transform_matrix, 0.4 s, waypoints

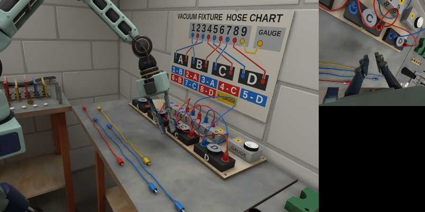R 497 -245 950, 11 -39 -91, 48 -78 39, 23. Base. Camera -4 -705 1287, 66 66 -36, 72 -69 6
matrix: 0.869 0.484 0.107 0.497 0.484 -0.782 -0.393 -0.245 -0.106 0.393 -0.913 0.950; gripper: 0.023
base: 0.000 0.000 0.000

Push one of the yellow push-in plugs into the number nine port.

matrix: 0.670 0.739 -0.075 0.470 0.578 -0.582 -0.572 -0.237 -0.466 0.340 -0.817 0.935
